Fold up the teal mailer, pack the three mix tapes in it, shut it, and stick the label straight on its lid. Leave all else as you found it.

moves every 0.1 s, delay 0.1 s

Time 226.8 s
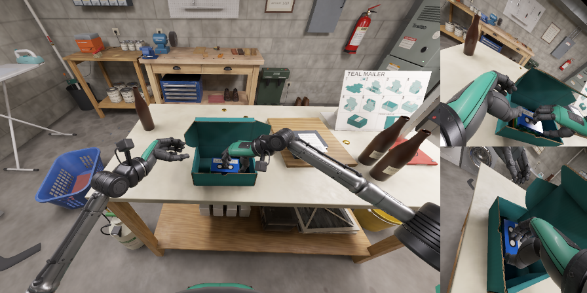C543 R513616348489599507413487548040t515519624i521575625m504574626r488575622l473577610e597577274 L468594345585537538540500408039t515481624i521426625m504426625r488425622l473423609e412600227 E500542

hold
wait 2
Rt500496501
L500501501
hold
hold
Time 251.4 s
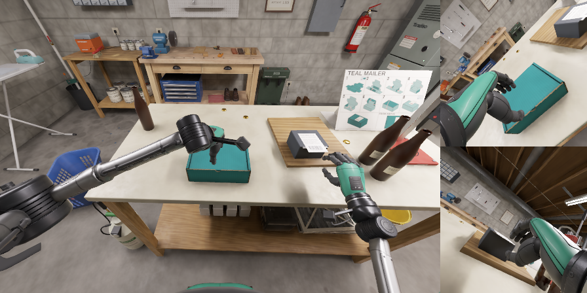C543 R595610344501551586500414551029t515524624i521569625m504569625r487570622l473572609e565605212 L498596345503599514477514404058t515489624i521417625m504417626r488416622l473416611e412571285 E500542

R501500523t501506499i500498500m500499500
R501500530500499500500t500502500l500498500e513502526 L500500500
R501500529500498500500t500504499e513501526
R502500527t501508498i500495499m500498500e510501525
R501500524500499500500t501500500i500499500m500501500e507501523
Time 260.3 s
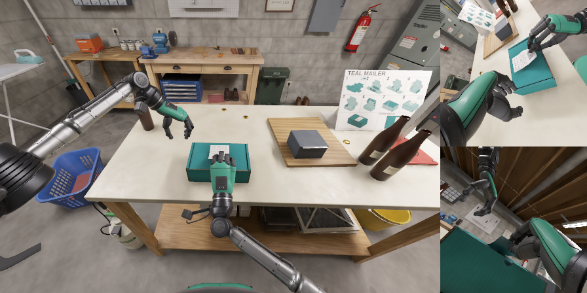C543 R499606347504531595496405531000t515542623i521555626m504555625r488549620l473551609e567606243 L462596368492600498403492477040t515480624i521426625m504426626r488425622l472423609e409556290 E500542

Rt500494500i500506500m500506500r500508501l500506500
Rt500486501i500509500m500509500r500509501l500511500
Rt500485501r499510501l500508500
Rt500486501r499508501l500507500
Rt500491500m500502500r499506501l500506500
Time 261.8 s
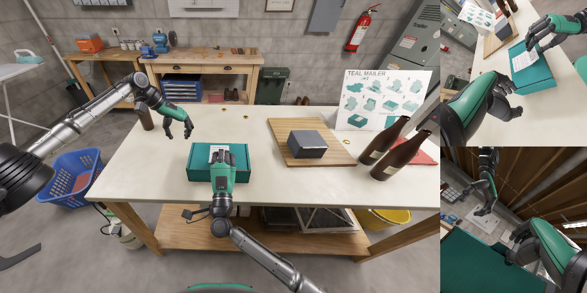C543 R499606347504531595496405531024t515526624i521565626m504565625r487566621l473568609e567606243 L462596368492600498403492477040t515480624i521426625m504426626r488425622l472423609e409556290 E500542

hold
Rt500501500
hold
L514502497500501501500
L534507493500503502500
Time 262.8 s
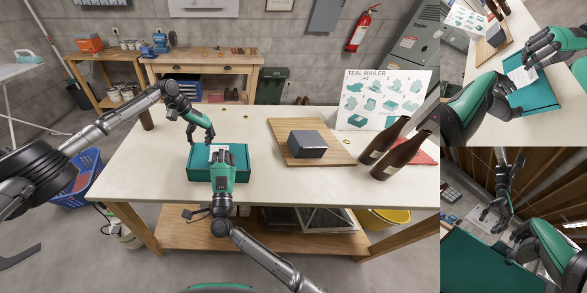C543 R499606347504531595496405531021t515529625i521565626m504565625r487566621l473568609e567606243 L484601363487599498402487483040t515480624i521426625m504426626r488425622l472423609e418558295 E500542

L517520490
L505519494
L500515497
L499509499
L498509499m500498500
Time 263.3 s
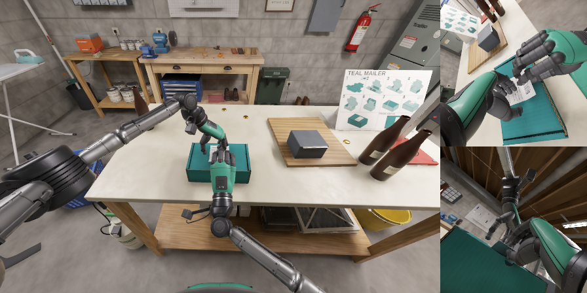C543 R499606347504531595496405531023t515527624i521565626m504565625r487566621l473568609e567606243 L494609359487599498402486486039t515480624i521427625m504427625r488425622l472423609e423562295 E500542

Rt500501500 Li500498501
L498509500
Li500497501m501497501
Rt499502500 Li500496501
Li500495501m500496501
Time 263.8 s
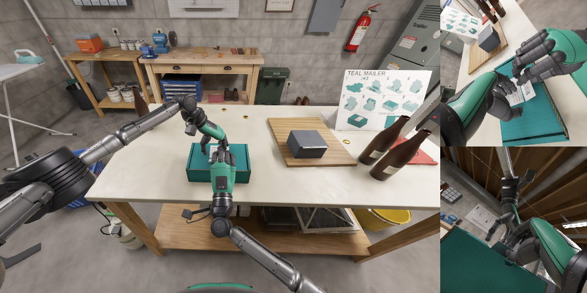C543 R499606347504531595496405531024t515526624i521565626m504565625r487566621l473568609e567606243 L494610359488599499402488486038t515481624i521428625m504427624r488425622l472423609e423562295 E500542

Rt499503500
Li500494502m500496502
R500500500 Li500494502m500496502
R500500498t500502500 Li500493502m500496502
R500500497
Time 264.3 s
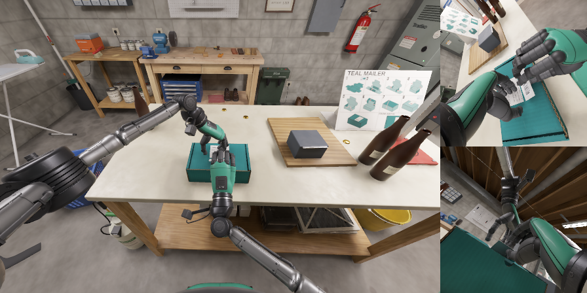C543 R499606347504531595496405531022t515528625i521565626m504565625r487566621l473568609e567606243 L494609359488599499402488486038t515481624i521428625m504426625r488425622l472423609e423562295 E500542

R500500496 Lm500496501
R500499497t500504499 Li500492501
R500499497
Rt500505498 Li500491500m500495501
hold
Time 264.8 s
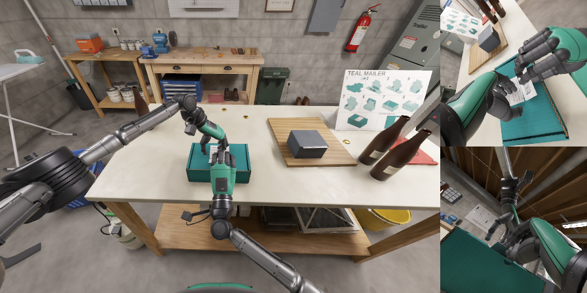C543 R499606346504531595496405531024t515526625i521565626m504565625r487566621l473568609e567606242 L494609359488599498402488486039t515481624i521428626m504426625r488425622l472423609e423562295 E500542

Rt500505498 Li500490500
Rt500505498 Li500490501
Rt500505498 Lm499496502
R500499498
R500499496t500505499
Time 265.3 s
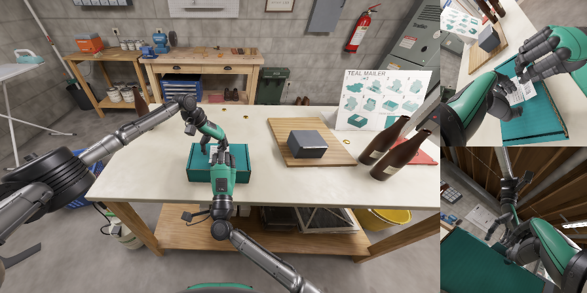C543 R499606346504531595496405531023t515527624i521565626m504565625r487566621l473568609e567606242 L494609359488599499402488486039t515481624i521427625m504425625r488425622l472423609e423562295 E500542

R500499495
R499499494t500506499 Li500490502
R499499493 Lm499496503
R499499492t500504499
R501500493t500498501 Li500489501
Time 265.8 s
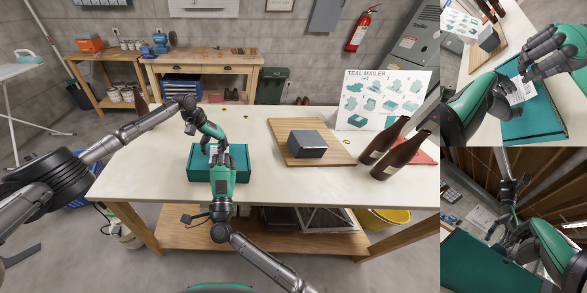C543 R499605344504531595496405531019t515531623i521565626m504565625r487566621l473568609e568606241 L494609359488599499402488486040t515481624i521427626m504425625r488425622l472423609e423562295 E500542

R501500493t500496501
R501498487 L499509500m500496501
R503496480e509498488 L499508500
R512493473e519496483 L499504500
R524489470e529493478 L499498500i501491500
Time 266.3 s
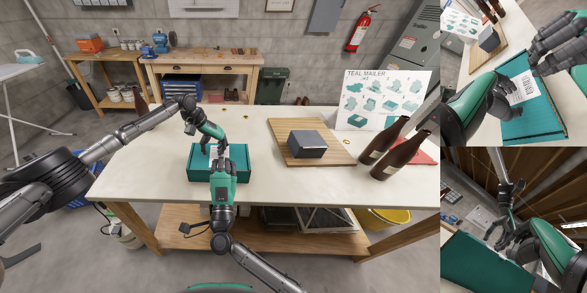C543 R499605337504531595496405531021t515528624i521565626m504565625r487566621l473568609e570606236 L494609359488599499402488486041t515481624i521425626m504425626r488425622l472423609e423562295 E500542

R536487472e538488476 L500495494m500498501
R545487478e544483480 L500494485i500497499
R550489485e546478485 L499497476i500506499m501503499
R552492492e546474489 L498501472i500508499
R543493497e536476494 L499504477i500507500m500503499
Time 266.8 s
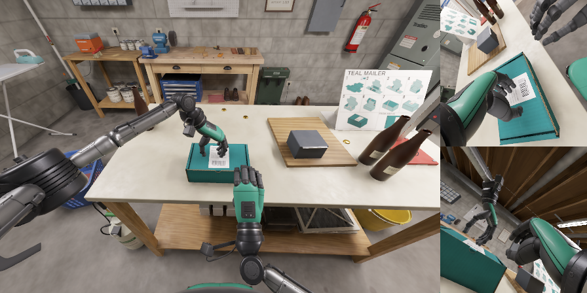C543 R517599323503532595496405532022t515528624i521565626m504565625r487566621l473568609e589599225 L493608353486599498402486486045t515481624i521418626m504423627r488425622l472423609e418563293 E500542

R529496500e523483497 L500509487
R515499501e510492499 L500511495i500502500
Re503497500 L500509500
Lm500499500
L498505500
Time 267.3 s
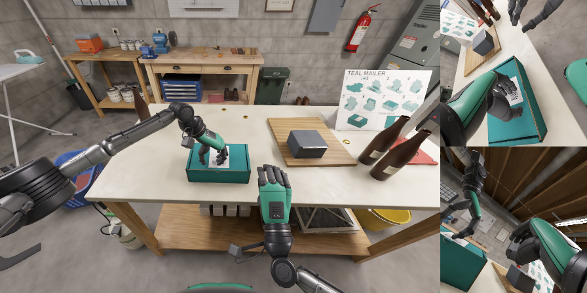C543 R531597323503531595496405531022t515528624i521565626m504565625r487566621l473568609e601591224 L493610347487599499402487486039t515481624i521427625m504427625r488425622l472423609e414565290 E500542

L497501501m500497501
L498495504i500498501
L499492516m500498501
R500499500 L501493532m500499500
L501497541i500501500m500500499
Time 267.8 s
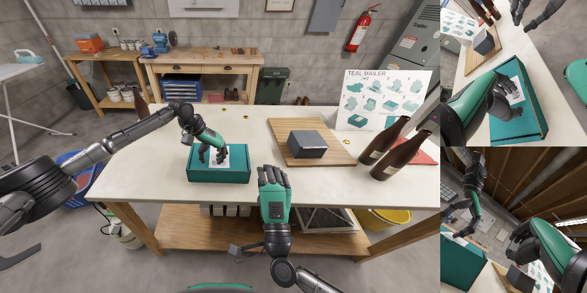C543 R531597323504531595496405531022t515528624i521565626m504565625r487566621l473568609e601591224 L493608351487599498402486486041t515481624i521425626m504425626r488425622l472423609e419563293 E500542

L502501542
L501504531m500501500
L500507516
L499508505
L499508501
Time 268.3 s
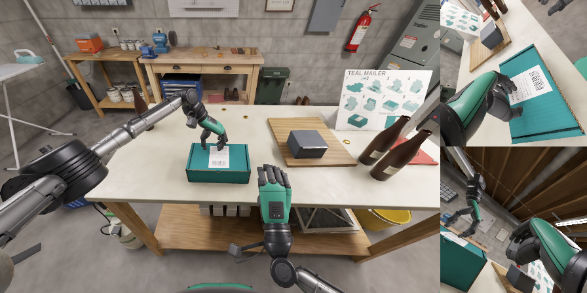C544 R530597323504531595496405531022t515528624i521565626m504565625r487566621l473568609e601591223 L493609365487599497402486486039t515481624i521427625m504426625r488425622l472423609e429560297 E500542

Li499498500
L498508501
Lm500498501
Li499496501m500497501
Lm500496501
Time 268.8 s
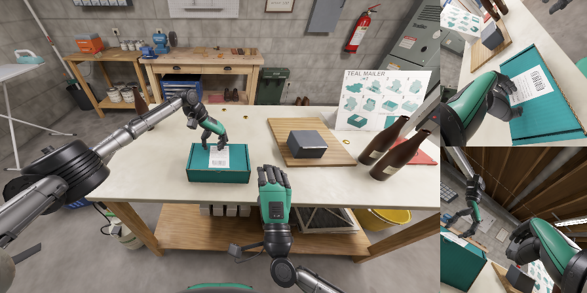C543 R531597323504531595496405531022t515528624i521565626m504565625r487566621l473568609e601591224 L494610366488599498402488486038t515481624i521428625m504427625r488425622l472423609e430560298 E500542

Li499495501
hold
Li499495501m501496502
Li499495501
R500501503 Li499494501
Lm500496502
Li499494501
Lm500495502
hold
R500501502t500497500i500503499m500503500r500503500l500503500 L499506501
Rt500491500i500509499m500509500r500509500l500509500 L499497501i500493501
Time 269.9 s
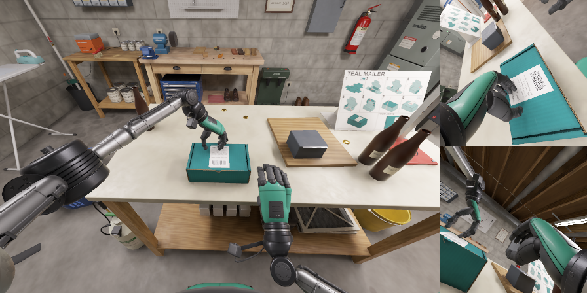C543 R531597323504531595496405531022t515528624i521565626m504565625r487566621l473568609e601592224 L494609366488599498402488486039t515481624i521427625m504426625r488425622l472423609e430560298 E500542

Rt500486500i500514500m500514500r500511500l499514500 L497488499e494492501
Rt500484500i500516500m500515500r500512500l500515500 L490481494500499500500i500498501
Rr500511500 L479479487501498498500i500504500m500502499
L466481479501496497500i500505499m500504498
Rl500501500 L457482474500495496500
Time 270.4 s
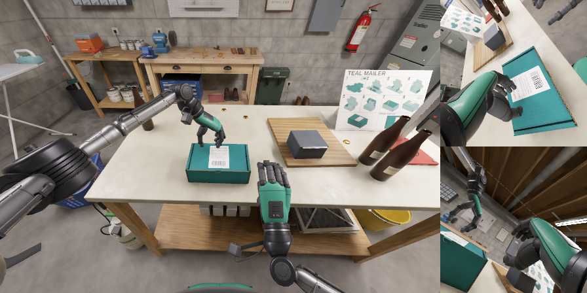C544 R530598323504531595497405531056t515511624i521583625m504582625r487581622l473586610e600592223 L489603363488599499402488485044t515481624i521422627m504422627r488425622l472423609e422559296 E500542

L453484472500495496500
L453485472500495496500i500501500
L454484472500494496500
L454483472500494495500e456490462
L456484473500495496500
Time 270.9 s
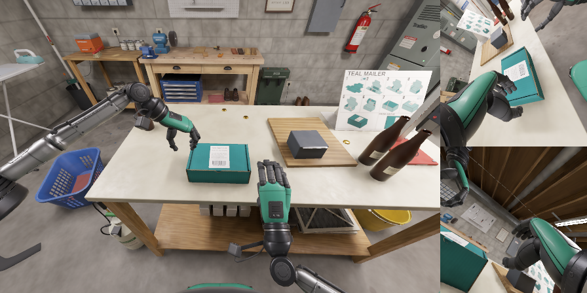C543 R531597323504531595496405531060t515509624i521584625m504584625r487584622l473587609e601592224 L467595350495600500403495475040t515481624i521426625m504426625r488425622l472423609e397559280 E500542

L461487476500496496500
L475491485
L488496493499499499500
L497499499
hold
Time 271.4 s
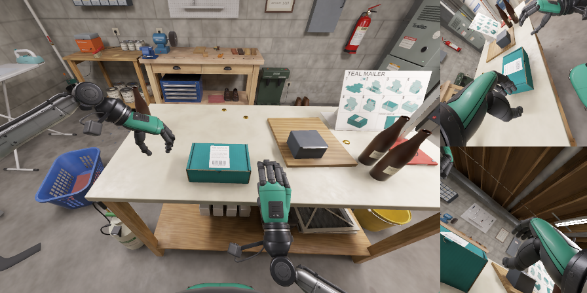C543 R531597323504531595496405531060t515509624i521584625m504584625r487584622l473587609e601592224 L451589341500600501405501470040t515481624i521426625m504426625r488425622l472423609e384555266 E500542

hold
hold
hold
hold
R500499499
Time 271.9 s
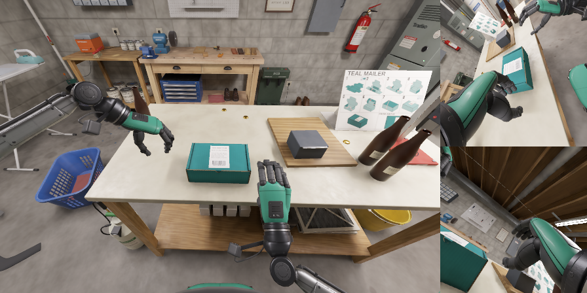C543 R531597323504531595496405531060t515509624i521584625m504584625r487584622l473587609e601592224 L451589341500600500405500469040t515481624i521426625m504426625r488425622l472423609e384554266 E500542

R500499498
hold
hold
hold
hold
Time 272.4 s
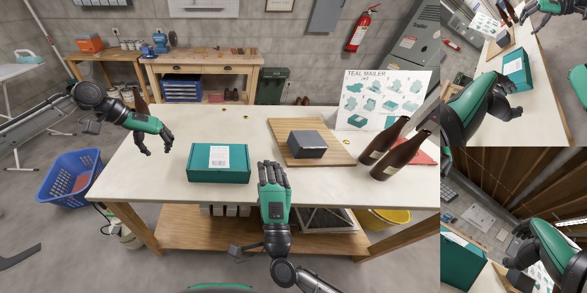C543 R530597323504531595496405531060t515509624i521584625m504584625r487584622l473587609e601591224 L451589341500600500405500469040t515481624i521426625m504426625r488425622l472423609e384554266 E500542

hold
hold
hold
hold
hold
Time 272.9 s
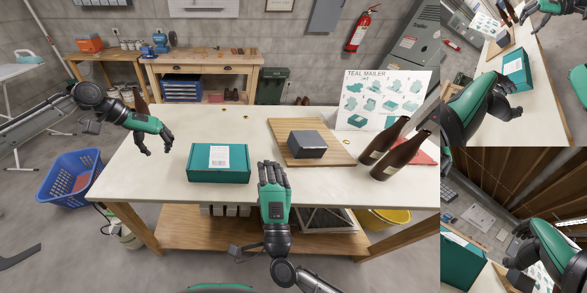C543 R530597323504531595496405531060t515509624i521584625m504584625r487584622l473587609e601591224 L451589341500600500405500469040t515481624i521426625m504426625r488425622l472423609e384554266 E500542

done
